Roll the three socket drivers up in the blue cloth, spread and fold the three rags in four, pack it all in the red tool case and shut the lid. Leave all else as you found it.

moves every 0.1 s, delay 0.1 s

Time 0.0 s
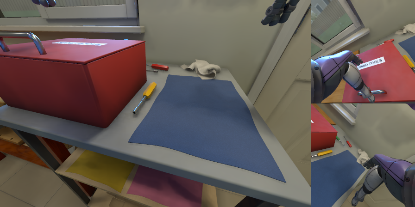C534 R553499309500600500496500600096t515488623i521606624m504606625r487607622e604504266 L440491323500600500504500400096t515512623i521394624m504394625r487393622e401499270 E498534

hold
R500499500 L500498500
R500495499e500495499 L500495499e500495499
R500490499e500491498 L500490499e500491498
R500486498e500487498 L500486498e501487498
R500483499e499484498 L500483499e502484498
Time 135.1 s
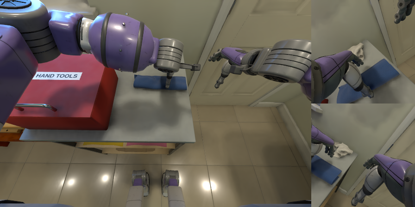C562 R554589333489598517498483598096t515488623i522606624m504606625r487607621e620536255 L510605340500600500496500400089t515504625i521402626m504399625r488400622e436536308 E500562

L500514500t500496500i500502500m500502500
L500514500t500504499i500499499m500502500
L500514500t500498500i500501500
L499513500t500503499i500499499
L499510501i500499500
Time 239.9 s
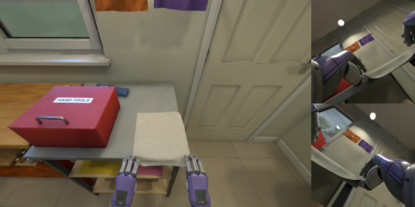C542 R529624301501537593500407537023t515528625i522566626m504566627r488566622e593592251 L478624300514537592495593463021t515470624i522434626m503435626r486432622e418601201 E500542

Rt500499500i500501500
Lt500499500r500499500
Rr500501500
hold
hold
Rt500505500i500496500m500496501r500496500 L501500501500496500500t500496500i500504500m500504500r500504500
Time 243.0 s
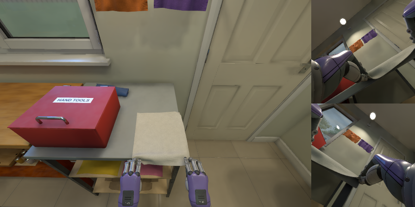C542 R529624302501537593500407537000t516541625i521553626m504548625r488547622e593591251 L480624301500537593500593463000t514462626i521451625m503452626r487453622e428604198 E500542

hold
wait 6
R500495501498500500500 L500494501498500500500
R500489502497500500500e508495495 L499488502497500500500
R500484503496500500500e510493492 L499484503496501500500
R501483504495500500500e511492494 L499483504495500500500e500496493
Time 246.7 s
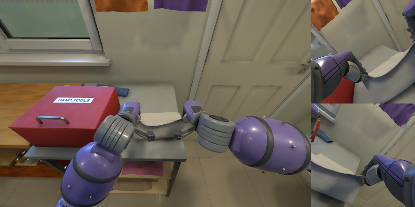C542 R528597336500594534501466594000t516541625i521552626m504548625r488547622e601565274 L478597335501594534499534406000t514462626i521452625m504452626r487453622e436607254 E500542

R499507524482500500500 L498507524482500500500e498478541
R499509523482500500500 L499509524482500500500e503480537
R499509523483500500500 L499510523483500500500e503480532
R499510522484500501500 L499510521483500500500e501478531
R500511519485500500500 L499510519485500500500e498477527
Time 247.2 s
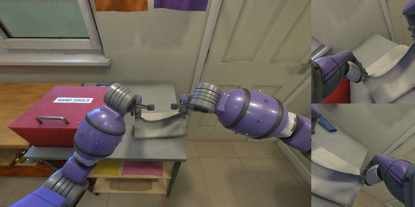C542 R528602347500600503501497600000t516541625i521552626m504548625r488547622e593561283 L477602346500600503499503400000t514462625i521452625m504452627r487453622e436597273 E500542

R500513518486500500500 L499512518486500500500e498477524
R500513518486500500500 L499513518486500500500e499477523
R500515517486500500500 L499515518486500500500e501477522
R500516517486500500500 L499516517486500500500e503477521
R500515517488500500500 L500515516487500500500e506476519
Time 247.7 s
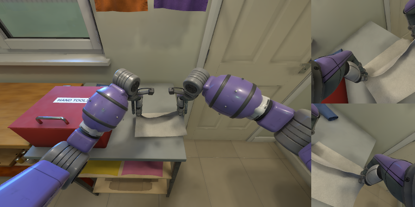C542 R528609355500597476500524597000t516541625i521552626m504548625r488547622e583560291 L477609354499597476499476403000t514461625i521452625m504451627r487453622e436585286 E500542

R500515514489500500500 L500515514489500500500e507478517
R500514512490501500500 L499514513490500500500e507479515
R500512510492501500500 L499512510492500500500e509484512
R500509508494500500500 L499508508495500500500e510488508
L500505504497500500500
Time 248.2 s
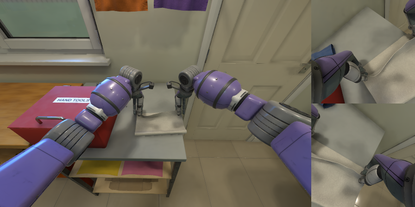C542 R527616361499590457501543590000t516541625i521552626m504548625r488547622e570559297 L477615361499590457499457410000t514461625i521452625m504451627r487453622e440573295 E500542

R500502501 L500502501
hold
L500500500501500500500
L500500500
hold
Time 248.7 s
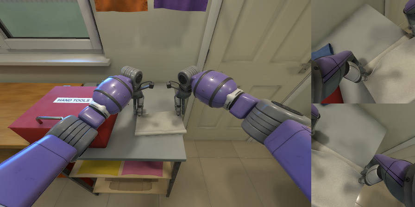C542 R527617362499589455500545589000t516541625i521552626m504548625r488547622e567559298 L477617362499589454499454411000t514461625i521452625m504451627r487453622e442572296 E500542

hold
hold
R500501501499500500500 L499501503499500500500
R499502503498500500500 L499502506498500500500
R499503506497500500500 L499503508497500500500
R499503506497500500500 L499504509497500500500
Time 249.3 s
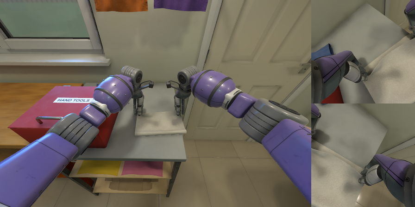C542 R527618363499588453500547588000t516541625i521552626m504548625r488547622e566559299 L476618363499588453499453412000t514461625i521452625m504451627r487453622e443570297 E500542

R499503505498500500500 L499503509498500500500
R499502504498500500500 L499502506498500500500
L500501503
hold
hold
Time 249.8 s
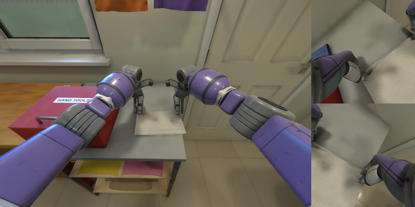C542 R527619365499587450500550587000t516541625i521552626m504548625r488547622e560558301 L476619366499586450499450414000t514461625i521452625m504451627r487453622e448565300 E500542

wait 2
Rt501516493i499488495m500497498r500502500 Lt503481493i499509496m500505496r500498500
Rt500503497i500500499m500508500r499511501 Lt502495497i500495501m499494499r499489501
Rt499487499i500512500m500516500r499520501 Lt502510499i500485501m500485499r499478502
Rt499482500i499513499m500520500r500521500 Lt501517500i499484500m500482500r500480500
Rt499481501i499516500m500516500 Lt501518500i499482499m501488499r501487499
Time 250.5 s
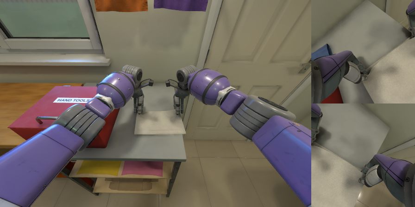C542 R527619365499587450500550587000t516540623i522555626m504555625r487557622e560558301 L476619366499587450499450413000t514461624i521446626m504445626r486442623e448565300 E500542

Rt500490500i499510499 Lt500510500i500489499m500491499
Rt500497500i500505500 Lt500503500i500495500
Lm500497500
hold
hold
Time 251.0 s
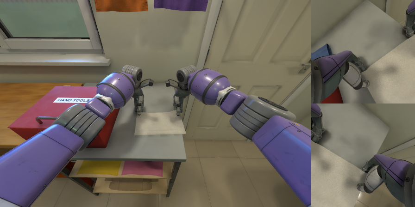C542 R527619365499587450500550587032t515523624i521570626m504571625r487571622e560558301 L476619366499587450499450414033t515477625i521429626m504429625r487429622e448565300 E500542

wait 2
R500500504 L500499503501500500500r500499500
R500498508501500500500t500499500i500501500m500501500r500501500 L500498507t500501500i500499500m500499501
R500496511503500500500 L500496509502500500500
R500494510504500499500r500501500 L500495509503500500500m500499500r500499500
R500493509504500499500 L500493508505500500500
R500491507505500500500 L500492506505500500500
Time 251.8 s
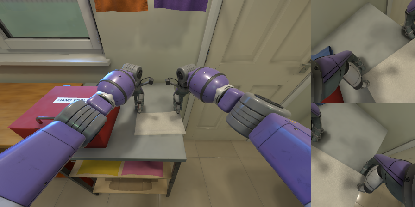C542 R527617369500588453501547588034t515522624i521571626m504571625r487572622e557556302 L476617369499588452499452412034t515478625i521429626m504428626r487428622e450562301 E500542

R501488504507500500500 L500488503507499500500
R502484502509500500500 L500484501509499500500
R503479500511500500500 L500478500512500500500
R503475499513500500500 L500476499513500500500
R503477498512500500500 L500477498512500500500
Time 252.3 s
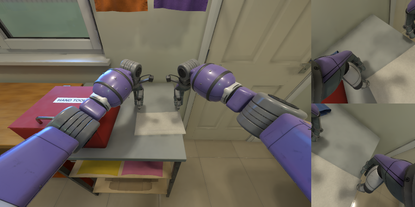C542 R527610371500594466501534594034t515522624i521571626m504571625r487572622e565556300 L476610372499594466500466406035t515478625i521429626m504428625r487428622e443567298 E500542

R503482498510500500500 L500481498509500499500
R502489499 L500489499505500500500
hold
R500500501500500501500
hold
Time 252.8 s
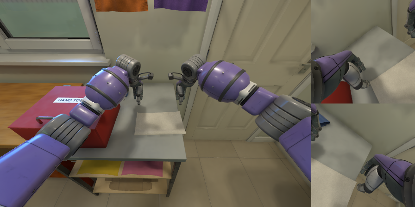C542 R529602371500598479501521598034t515522624i521571626m504571625r487572622e574555297 L476602372499598479500479402035t515478625i521429626m504428625r487428622e438570296 E500542

R500500500500500500500
R500500499e502496500 L500499500
R504500498503497500500 L499496500501500500500
R508500496505495500500 L499493499502500500500
R512502493507493500500 L498490498502500500500
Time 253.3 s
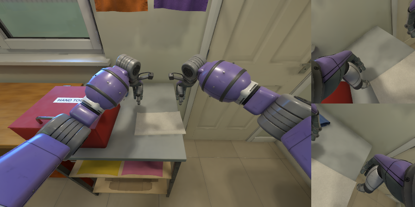C542 R529602371500598481499519598034t515522624i521571626m504571625r487572622e576554297 L476602372499598480500480402035t515478625i521429626m504428625r487428622e438570296 E500542

R512502492509492501500 L498488497503500500500
R513503491510491501500 L496486497503500500500
R514503490511490502500 L496485497504500500500
R514503490511489502500 L495483497504500500500
R514504489511488503500 L494483496504500500500
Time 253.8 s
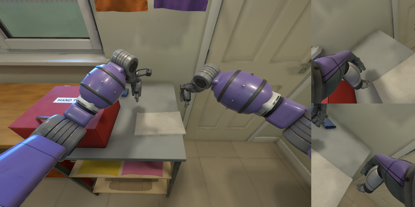C542 R535604368501600497484503599034t515522624i521571626m504571625r487572622e589558288 L474595371500599485500485401035t515478625i521429626m504428625r487428622e434570296 E500542

R513505489512488503500 L494483496504500500500
R512505489512488504500 L493483497505500500500e488497499
R511505489512488505500 L493482497505500500500
R510505489512488505500 L493481496505500500500
R507506490511489505500 L493482496505501499500
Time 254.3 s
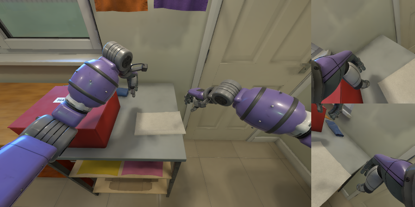C542 R542605363493598518464480591034t515522624i521571626m504572625r487572622e602560274 L471586369499600494500494400035t515478625i521429626m504428625r487428622e429569295 E500542

R505506491510489506500 L492483496505501500500
R503507490510489506500 L491484496505500500500
R502508490510489506500 L491484496505500500500
R500507492508491506500 L492488497504500500500
R500506495506493505500 L494491498503500500500
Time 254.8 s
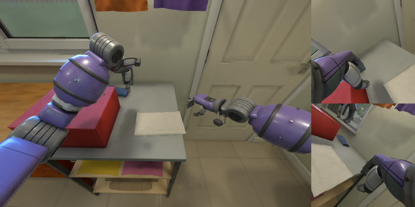C542 R543609358478592534450460576034t515522624i521571626m504572625r487572622e609560264 L467577367500600503499503400035t515478625i521429626m504428625r487428622e424569293 E500542

R497505496505493504500e503480507 L495493499502500500500
R497505495505494504500e502469514 L495493499502500500500
R502506496506495505500 L493491498503500500500
R506509494507493506500 L490488497505500500500
R503512490508489508500 L487485496506500500500
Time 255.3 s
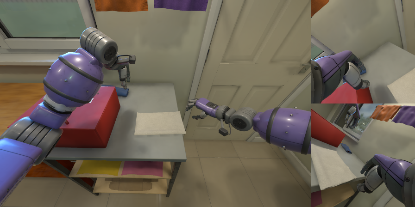C542 R543611356467585541446447565034t515522624i521571626m504572625r487572622e611549268 L464573366500600509499509400035t515478625i521429626m504428625r487428622e421568292 E500542

R500515488508487509500e491500513 L485484496507500500500
R499516489508487510500e489509513 L484483496507500500500
R499514490508488510500e488515512 L482482496507500500500
R498513491507489510500e487519510 L482483495507500500500
R498512493507489509500e486523508 L482483495507500500500
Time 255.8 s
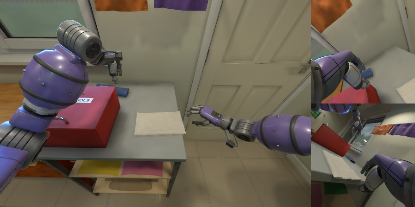C542 R543617351445572543444430544034t515522624i521571626m504572625r487572622e606549274 L456564365500598521499521402035t515478625i521429626m504428625r487428622e414568289 E500542

R498511495506490509500e486525506 L482484495507500500500
R498509497504492508500 L482483496507500500500
R496507498504493507500 L481484495508500500500
R493504501504494505500 L480483495508500500500
R489503503503495505500 L479483494508500500500
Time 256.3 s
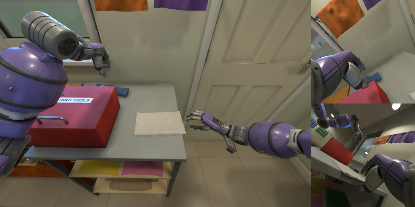C542 R541621348428558539449418528034t515522624i521571626m504572625r487572622e598560279 L446555363500594534499534406035t515478625i521429626m504428625r487428622e406567284 E500542

R485503504502495505500 L477482494509500499500
R483503504501496504500 L478484495509500499500
R485502505501497502500 L481486496508500500500
R488500504501498502500 L486490497505500500500e488497488
R494501502 L493495498503500500500
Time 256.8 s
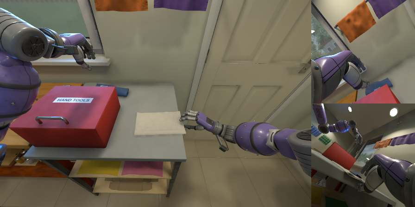C542 R534623350421551535454414521034t515522624i521571626m504572625r487572622e590567283 L435546361501588548499548412035t515478625i521429626m504428625r487428622e398567276 E500542

hold
hold
hold
R497499502t500503500i500497500m500497500r500497500
R494499503t500504499i500497499m500499500r500495500
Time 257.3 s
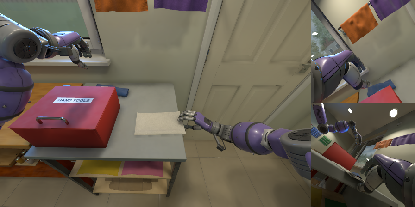C542 R532623351420550534454413520034t515522624i521571626m504572625r487572622e588568284 L433545360501586550499550414035t515478625i521429626m504428625r487428622e396567275 E500542

R496500502t500502500i500497500m500499500r500497500
Rt500504500i500495500m500496500r500495500
R501500499
R501500499t500504500i500495500m500496500r500494500
Rt500504500i500496500m500495500
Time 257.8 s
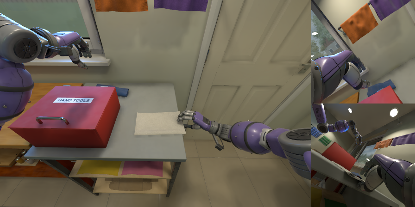C542 R531623351420550534454413520025t515526624i521565626m504567625r487566622e587568284 L433545360501586550499550414035t515478625i521429626m504428625r487428622e396567275 E500542

R501500500t500504500i500495500r500495500
R502500500t500504500i500494500m500495500r500494500
R502500499t500505500i500494500m500495500r500494500
Rt500504500i500494500m500495500r500494500
R501500499t500504500i500494500m500495500r500494500
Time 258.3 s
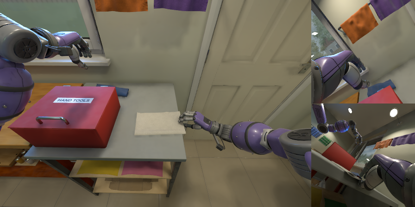C542 R532623351420550534454413520012t515532624i521558626m504560625r487557622e587568284 L433545360501586550499550414035t515478625i521429626m504428625r487428622e396567275 E500542

Rt500505500i500494500m500495500r500494500
Rt500505500i500494499m500495500r500494499
R500500500t500505500i500494498m500495500r500495499
Rt500506500m500495500
Rt500508499m500494499
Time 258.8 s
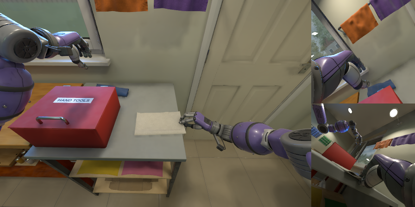C542 R532623351420550534454413520001t515536625i521551626m504554626r487548621e588568284 L433545360501586550499550414035t515478625i521429626m504428625r487428622e396567275 E500542

R500500500t501506499i499498500m500497499
Rt501512496i499494498m501496497
Rt501514495i499492497m501495497
hold
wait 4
R499495500500500498500
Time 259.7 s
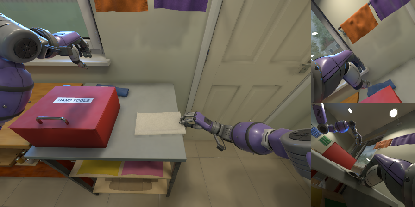C542 R532623351420550534454413520000t515536625i522551626m504553626r487547621e588568284 L433545360501586550499550414035t515478625i521429626m504428625r487428622e396567275 E500542

R499490500500500497500
R498485500500500496500
R497484500500500494500
R495483500500500493500t501515496
R493485499500500492500t501516495i499492497m500494498
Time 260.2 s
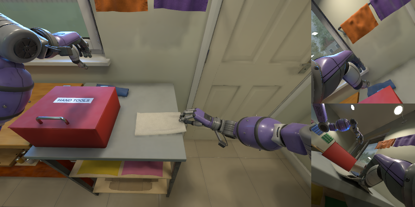C542 R531617351425556535448417520000t515536625i522551626m504553626r487547621e593561283 L433545360501586550499550414035t515478625i521429626m504428625r487428622e396567275 E500542

R490485499500500491500e510475501
R487484500500500490500t502517494i498491497
R484484499499500489500t502519494i498490497m501493497
R482485499500500488500t502520493i498489496
R481486499500499488500
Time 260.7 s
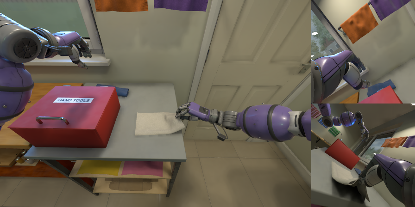C542 R525610350436568534434428521000t515538625i521551626m504552626r487547621e599549283 L433545360501586550499550414035t515478625i521429626m504428625r487428622e396567275 E500542

R481487499500499488500
R479487499500500486500t502520493
R478488499500500485500i499488496
R477489498500500484500t502522492i499487495m501493496
R475490498500500483500
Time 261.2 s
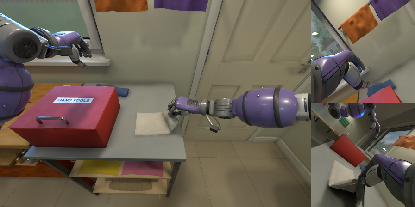C542 R515604350454582534418446520000t515538625i521552626m504552626r487547621e598537285 L433545360501586550499550414035t515478625i521429626m504428625r487428622e396567275 E500542

R475490499500500483500t502523491i499486494
R477492499499500485500
R480493499500500487500m500492496
R484495499500500489500
R492497500
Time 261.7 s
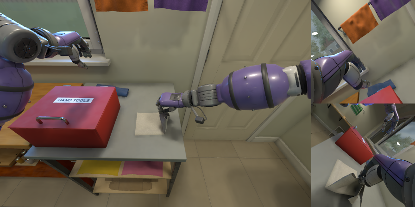C542 R504600349478591534407470520000t516539625i522552626m504551626r487547621e588523292 L433545360501586550499550414035t515478625i521429626m504428625r487428622e396567275 E500542

R497498500500500498500
R500500500
hold
hold
hold
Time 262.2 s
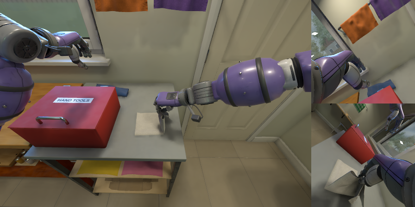C542 R503599349481592534406473520000t516540625i523552626m504550626r487547621e584519294 L433545360501586550499550414035t515478625i521429626m504428625r487428622e396567275 E500542

hold
hold
hold
hold
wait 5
Re503503499 Le500501500
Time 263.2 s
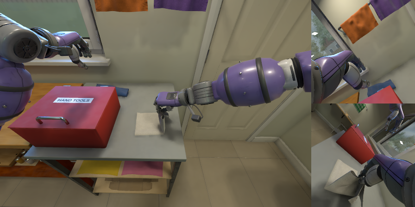C542 R503599349481592534406473520000t516540625i523552626m504550626r487547621e584519294 L433545360501586550499550414035t515478625i521429626m504428625r487428622e396567275 E500542

hold
hold
Re501501499
hold
Re503504499 Le500500500
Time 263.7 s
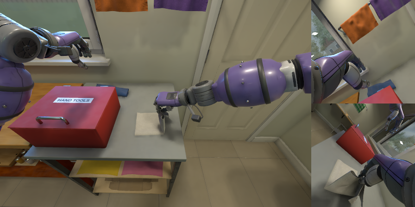C542 R503599349481592534406473520000t516540625i523552626m504550626r487547621e585520294 L433545360501586550499550414035t515478625i521429626m504428625r487428622e396567275 E500542

hold
hold
Re501500499
Re502502499
Re505506498
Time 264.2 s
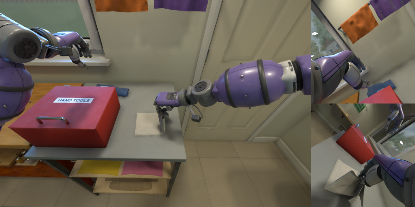C542 R503600349481592534406473520000t516540625i523552626m504550626r487547621e585522294 L433545360501586550499550414035t515478625i521429626m504428625r487428622e396567275 E500542

hold
Re505507498
hold
Re504510499
Re509515496
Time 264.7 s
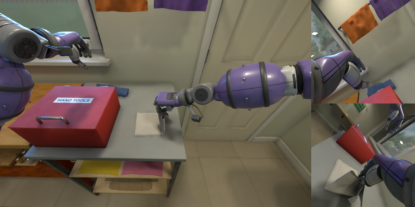C542 R503599349481592534406473520000t516540625i523552626m504550626r487547621e587524293 L433545360501586550499550414035t515478625i521429626m504428625r487428622e396567275 E500542

Re511522495
R497500499500499498500e503515499
R492502499500498494500e491502506
R486502500501497491500e482490511
R484504500501497489500
